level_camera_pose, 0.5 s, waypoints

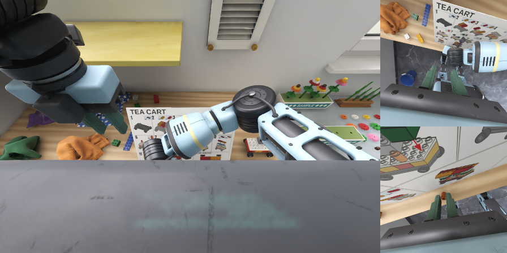R -108 582 144, 0 100 -1, 99 0 -13, 13. L -162 218 140, 0 100 0, 100 0 0, 35. Base. Head 0 57. Camera 621, 0 84 55, 100 0 0
R473646286500600499599500487013 L460555285500600500600500500035 B500500500 E500500

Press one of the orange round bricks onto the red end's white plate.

R473648286500600499599500487013 E500499
